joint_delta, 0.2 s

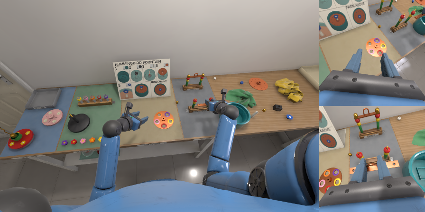R joints 27 0 109 22 -64 153, 565 -376 206, 77 -1 -64, -2 -100 0, 29. L joints -12 -10 126 22 -72 154, 481 51 241, 59 -48 -65, -64 -77 0, 50. Torso joints 837. Base. Camera 101 -8 891, 56 -6 -83, -11 -99 0

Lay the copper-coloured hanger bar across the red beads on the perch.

R489530459497512502471 L499501498499500501500 B500500500
